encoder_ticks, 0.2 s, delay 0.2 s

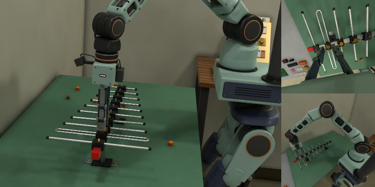R joints -31 48 20 81 -19 54 57, 451 405 153, 1 0 -100, 0 -100 0, 32. Torso joints 398. Base. Camera 275 1578 658, 6 -94 -33, -99 -9 8
1694,2591,2279,2974,1834,2659,2692,32,398,0,0,2048

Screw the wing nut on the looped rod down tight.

1688,2607,2270,2979,1831,2639,2705,1,398,0,0,2048
